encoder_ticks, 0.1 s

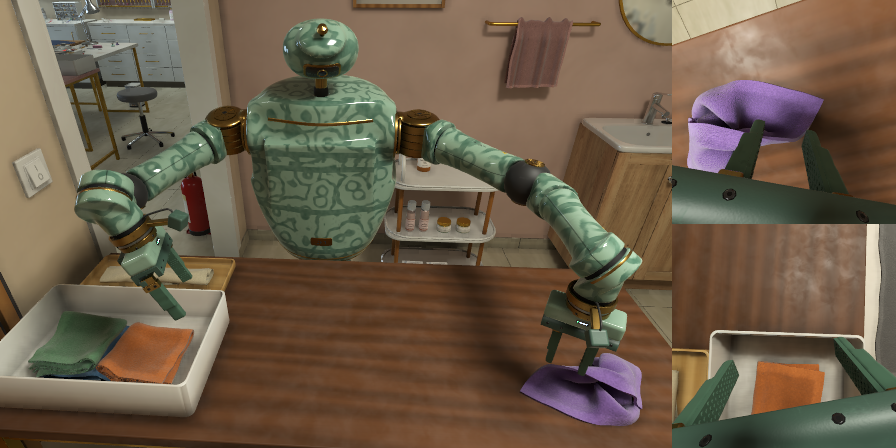R joints 82 36 -49 78 139 -134 -15, 563 -213 182, -5 38 -92, 97 24 4, 100. L joints 93 46 -80 48 120 -112 9, 602 466 95, 0 0 -100, -49 -87 0, 40. Torso joints 296. Base. Camera 1153 99 686, -86 -5 -51, -6 100 0
2982,2456,1495,2933,3631,521,1874,100,3111,2569,1138,2594,3410,769,2150,40,296,0,0,2048

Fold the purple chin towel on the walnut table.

2982,2456,1495,2932,3630,521,1875,100,3101,2552,1142,2564,3396,785,2123,40,296,0,0,2048
